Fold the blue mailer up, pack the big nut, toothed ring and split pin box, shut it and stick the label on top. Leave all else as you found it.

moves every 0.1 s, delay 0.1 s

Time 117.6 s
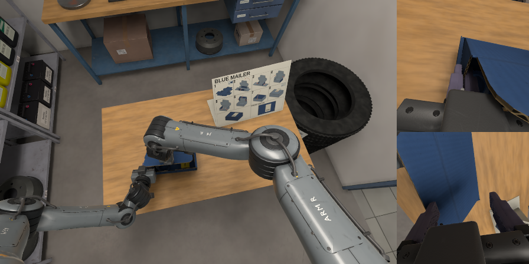C569 R470689303497597526490474596089e541597275 L440719297492564576599499511006e385628240

hold
hold
hold
L500496496
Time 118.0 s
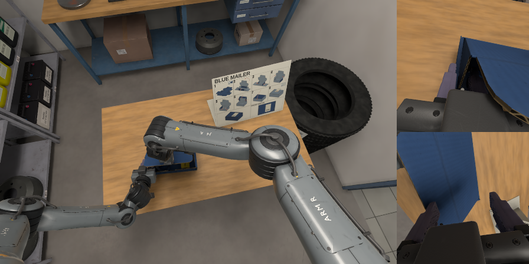C569 R470689303497597526490474596089e541597275 L441719297492564576599499511024e386628240

L501487486500500501500
L500483479499501502476e494496498
Re498497501 L497484479499502501500
L483489488499508502500
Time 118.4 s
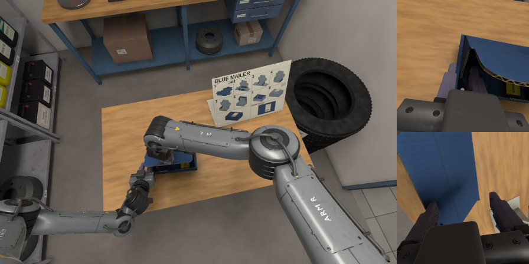C569 R470689303497597526490474596089e541597275 L441714291492565576600500510024e384627239

L460497497496518505500
R499504497501500500500 L451503513492526506500
R500511490505500500500 L463506535490530506500
R502521482509500501500 L480507552490531506500e485460521
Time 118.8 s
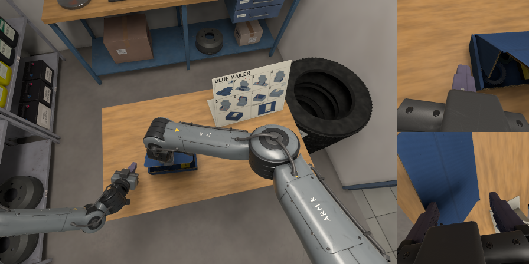C569 R470690302497596527491472596089e541596276 L425713293509570571598508481000e369611238

R504531475513499501500 L493507559490529507500e499476528
R504539473514499501500 L501506562490528507500e511489534
R503544475514500502500e501532482 L509507562490528507500e523498541
R502547483509500501500e504536478 L520509554490529507500e534504547
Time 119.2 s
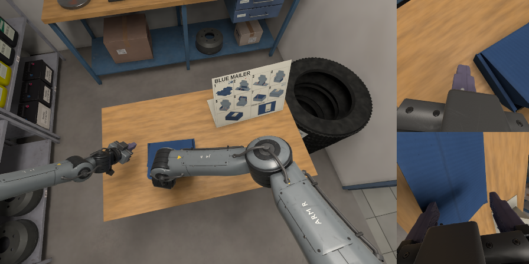C569 R471704292495589545490455589089e542605272 L423716320529581552579511439000e368599250

R502550493501500500500e503535476 L540513536490531507500e545509550
R501547501496500500500e500528478 L556517520491530508500e555511549
R502538504495500500500e495519483 L563518511491529508500
R501524505496500500500e493510489 L562520504491527507500
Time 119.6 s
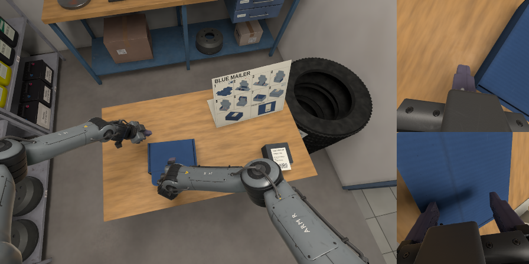C569 R471726289495589546491454588088e541621260 L445723334537591521537506407000e394604275

R501512503 L557524498493524506500
L545525491495518505500
L523523487497509503500
L505517489
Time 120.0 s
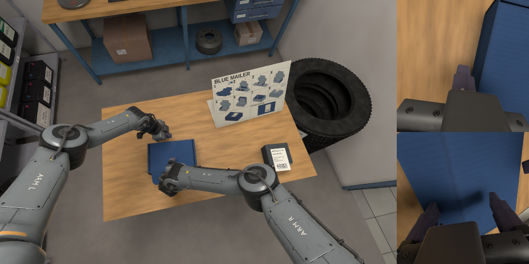C569 R471728290495590544491456589088e540622259 L464733332534594504511500401000e420612282

R501503499500499499500
L501501499
hold
R502503500500500500500
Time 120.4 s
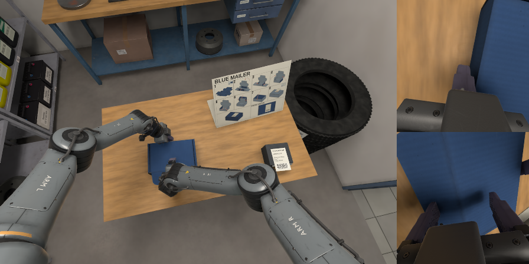C569 R471728290495590544490456589088e540622259 L464735331534594504511500401000e421613281

hold
hold
L500501499
hold
hold
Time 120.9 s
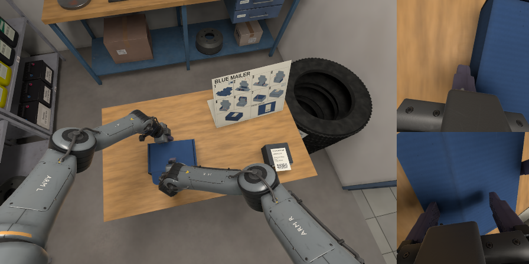C569 R471728290495590544490456589088e540622259 L464735330534594504511500401000e421613281

hold
R501508504500501500500e498505495 L502501498
R501513508e496509491 L503501497500501500500
R501513511e493506492 L502500498
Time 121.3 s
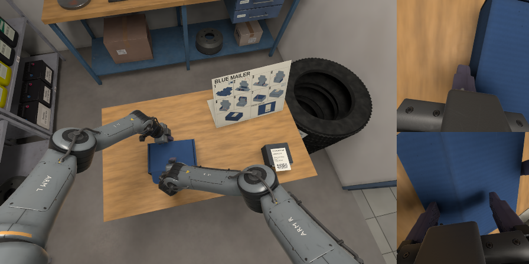C569 R471730291495590543491456590088e540623258 L465736330534594503510500401000e421613281

R501510514e491503495
R501507514
R502504513
R502498513
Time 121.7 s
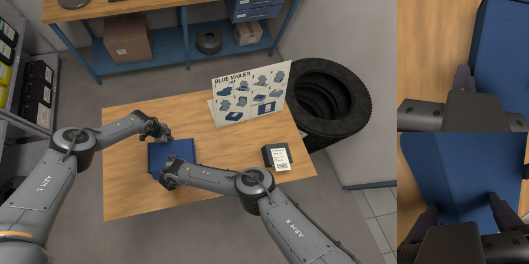C569 R470731295495591541491459591090e538623257 L465735331534594504510501401000e421613281

R502492514503501500492
R501485512501501500500
R500481508499501500483
R500481507498501500500
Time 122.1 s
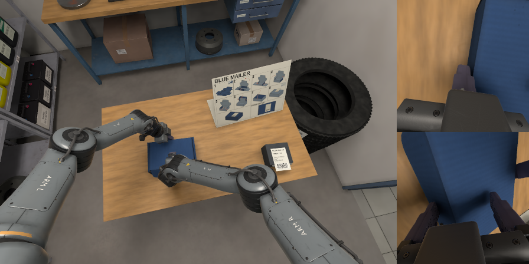C569 R471726297496592540490460591080e540621260 L465735331534594504510501400000e421613281

R500482508497501500488
R500484509497501500500
R500485510497501500497
R500487511496501500500
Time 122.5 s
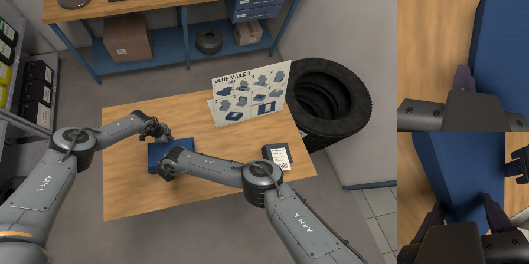C569 R471719299496594534491466593066e541619262 L465735331534594504510501400000e421613281

R500489512496500499495
R499495512495500499500
R499500511495501500500
R500500508497501500500
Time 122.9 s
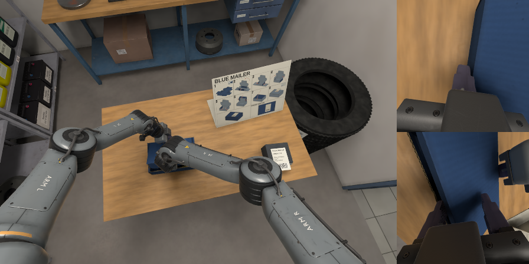C569 R470717302497596526490474596062e537617263 L465735331534594504510501400000e421613281

hold
hold
hold
R501504501502499500500
R501508498503497500500
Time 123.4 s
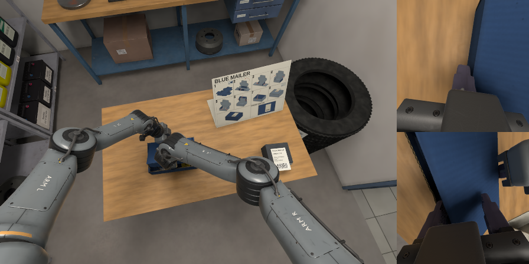C569 R470717302498597525490475596062e537616263 L465735331534594504510501400000e421613281

R502511496504498501500
R502512497505500501500
R502512497505500500500
R501511497504500500528
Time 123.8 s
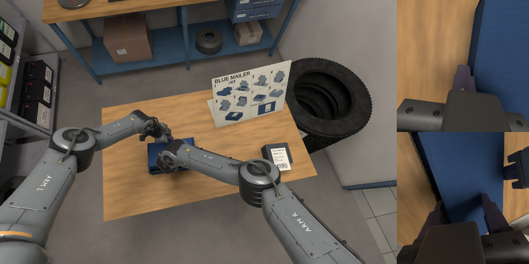C569 R471722300496595530488469594062e539619261 L465735330534594504510500400000e421613281

R499506495500500500500
R496500493496500500500
R495503490493500499500
R496509489493500499500
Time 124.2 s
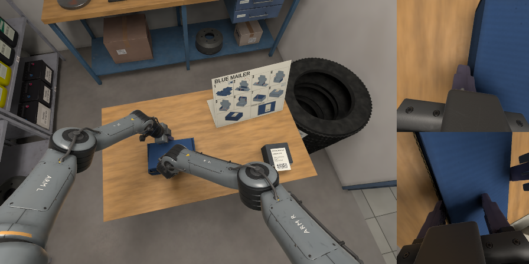C569 R470724298496595530488470595067e538620260 L465735330534594503510500400000e421613281

R498514492
R499517495
R500515496
R500510497
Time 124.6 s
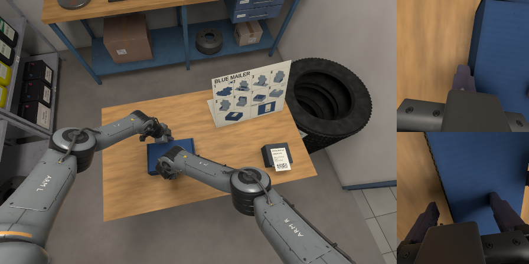C569 R469730294497597524488475596090e532622256 L465735330534594503510500400000e421613281

R500506498
hold
hold
hold
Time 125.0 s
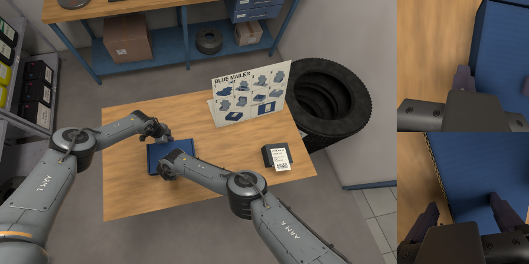C569 R469732294497597525488475596090e532623255 L465735330534594503510500400000e421613281

R500490496e507495508 L500490502
R503479495500500500460 L499479504
R516472500504499501460 L496467505499498500500
R530471500507499502460 L494461501498497501500
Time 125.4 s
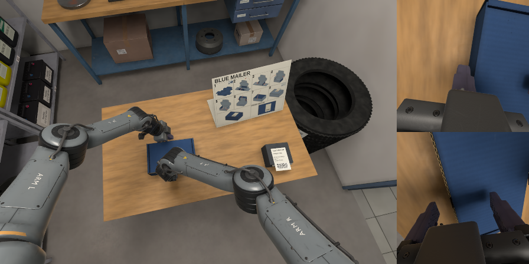C569 R472724292496596527487473595090e541621260 L464727331534594504511500401000e414607283

R545475501510498503500 L489457489496492504500e464467504
R558480504514497504500 L481454473493485507500
R567483505517496504460e575473513 L476452462491481509500
R568485503517496505465e565461513 L475452459491480510500
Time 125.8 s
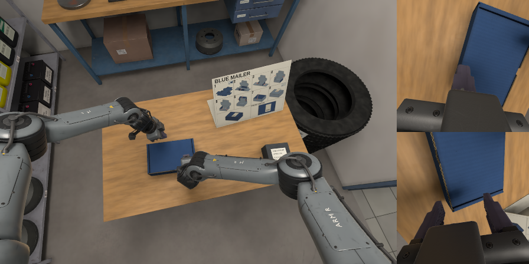C569 R495715294490589545485454587055e572613267 L457707321524597501531493405000e396592282

R563486504516497505500e548458512 L476455463491481509500
R555488503513498504500e529463511 L480462468492484508500
R549489503512497503500e522473506 L482467472493486507500
R547489504512497503500e537495486 L485473477494488506500
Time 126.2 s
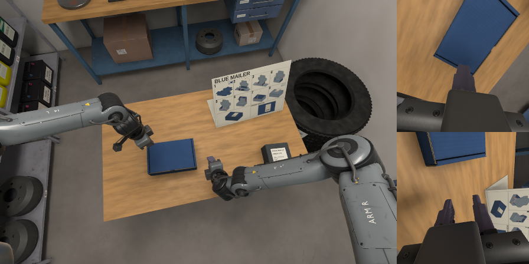C569 R520709295482576562485436575034e588598271 L447689307513599496555489417000e384583277

R546489503511498504500e551512468 L488480482495491504500
R547490503512498504500e549516461 L492485485496493503500
R552488505514497504500e546513457 L494490490497495503500
R562485506517497504500e548509449 L498495497
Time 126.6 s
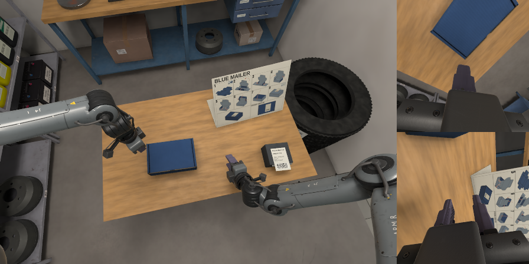C569 R538705296476566572486425564034e604601261 L443682301509599492564488424000e380580275

R569484506518497505500e548507441
R570484505519496505500e541504440
R569484505519496505500e531503444
R569484505518496505500e521505450
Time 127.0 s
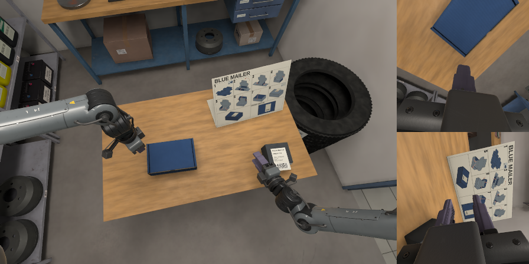C569 R571697299468539586490408538034e627604231 L443681300508599491565488425000e380579275

R569484505518497505500e512509457
R569484505517497505500e502514469
R558487503515497504500
R543490503511498503500
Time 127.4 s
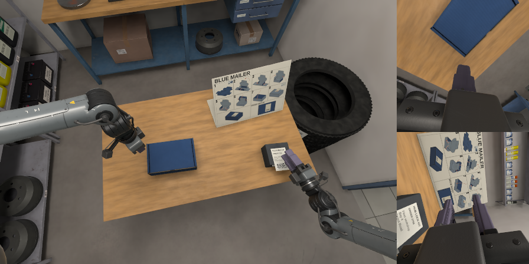C569 R600690300461515591495401514034e629609217 L443681301508599491565488425000e380579275

R523495502506499502500
R508498501
R501500500501500500500
hold
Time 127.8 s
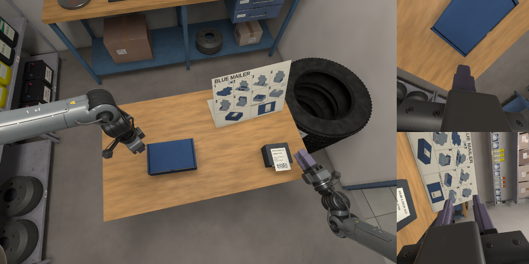C569 R607689301460509591496400508034e627612216 L443681300508599491565488425000e381579275

hold
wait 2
R499500501
hold
R499499500
